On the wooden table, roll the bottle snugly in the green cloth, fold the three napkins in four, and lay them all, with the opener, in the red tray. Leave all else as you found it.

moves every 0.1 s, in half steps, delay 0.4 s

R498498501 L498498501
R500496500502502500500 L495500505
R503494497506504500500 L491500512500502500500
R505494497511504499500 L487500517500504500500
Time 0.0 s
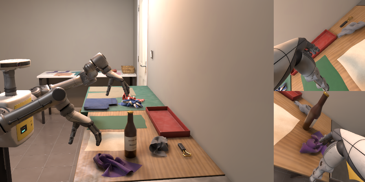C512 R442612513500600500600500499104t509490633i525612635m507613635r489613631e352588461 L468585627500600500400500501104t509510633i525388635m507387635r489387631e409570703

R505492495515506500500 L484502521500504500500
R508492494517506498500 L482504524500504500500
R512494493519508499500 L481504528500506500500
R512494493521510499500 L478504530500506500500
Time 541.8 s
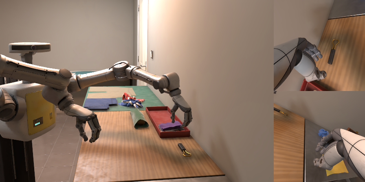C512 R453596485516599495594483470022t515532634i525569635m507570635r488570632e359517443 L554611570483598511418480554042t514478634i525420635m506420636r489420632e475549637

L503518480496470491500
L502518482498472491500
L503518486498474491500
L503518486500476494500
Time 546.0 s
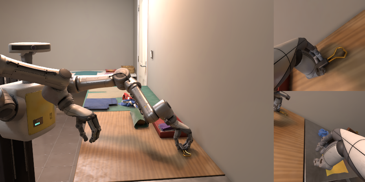C512 R453596485516599495594483470022t515532634i525569635m507570635r488570632e359517443 L559638555500600500401500488021t515469634i525431636m506433636r489433632e477559619

Lt502477493i499510497m500506498
Lt502479493r500503499
Lt502480493i498510496m500507497
L499494504t502480493
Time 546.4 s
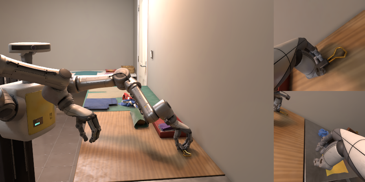C512 R453596485516599495594483470022t515532634i525569635m507570635r488570632e359517443 L559638555500600500401500488019t515469635i525434636m506435635r489437632e477559619

L499488504t502480494
L497480503t502480494
L497478503t502480494
L497476503t502480494e498488493
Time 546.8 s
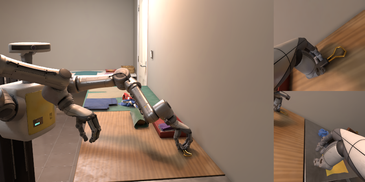C512 R453596485516599495594483470022t515532634i525569635m507570635r488570632e359517443 L559638555500600500401500488017t516467634i525434635m507435635r489436632e477559619

L497476503t502480494
L495478505t502480494
L495480505t502480493
L495482505t502480493
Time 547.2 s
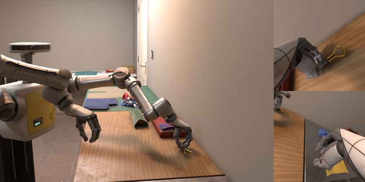C512 R453596485516599495594483470022t515532634i525569635m507570635r488570632e359517443 L559635556500600500401500488017t516468634i524434635m507435635r489436632e477557619

L495486505t502480493
L497492503t502480494r500504499
L499496504500498500500t502480494
Lt501480494
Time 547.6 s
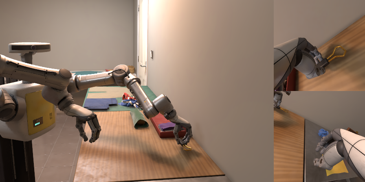C512 R453596485516599495594483470022t515532634i525569635m507570635r488570632e359517443 L558630556500600500401500488017t516468634i524434635m507435635r489436632e476554620

L498498501t502480494i500510497
L498496501t502480493
L497492505t502479493
L494486507t501480493r500504498
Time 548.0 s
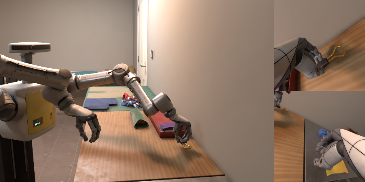C512 R453596485516599495594483470022t515532634i525569635m507570635r488570632e359517443 L558629556500600500401500487017t516468634i524434635m507435635r489437632e476553621

L493482511500502500500t501480494i498509497
L493482513t501480494
L492480515t501480494r500503499
L491476518t502480494
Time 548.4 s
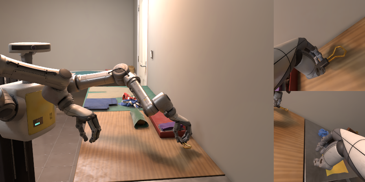C512 R453596485516599495594483470022t515532634i525569635m507570635r488570632e359517443 L558628557500600500401500487017t516468634i525434635m507435635r489437632e476552621

L490476522500502500500t502480494
L491476527t501480494
L490478532t501480494m499507497e494482523
L487480536500502502500t501480493e493480529
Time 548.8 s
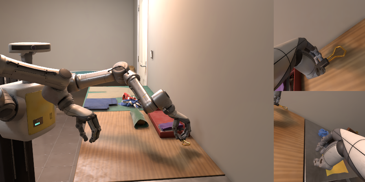C512 R453596485516599495594483470022t515532634i525569635m507570635r488570632e359517443 L557625559500600500401500488017t516468634i525434635m507435635r488437632e476550624

L485478544t501480493
L484480554500502500500t501480493
L484482564500504500500t501480494
L483482570t501480494
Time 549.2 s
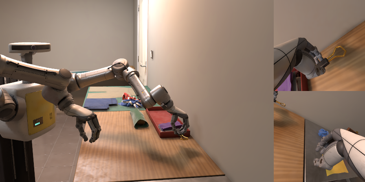C512 R453596485516599495594483470022t515532634i525569635m507570635r488570632e359517443 L555620564500600500401500489017t516468634i525434635m507435635r488437632e474545630

L481482576500502500500t501480494e480484563
L480484580500502500500t501480494e476482564
L480488581500504502500t501480494r501504498
L482490582500504502500t501480494
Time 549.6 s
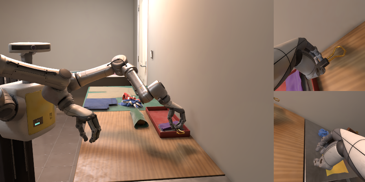C512 R453596485516599495594483470022t515532634i525569635m507570635r488570632e359516443 L552616576500600500400500491017t516468634i524434635m506435635r488437632e472541642

L484494582t501480493r500503499
L484496581502504500500t501480493r500502499
L484498581t501480494
L484498582500504500500t501480494r500503499e465500557
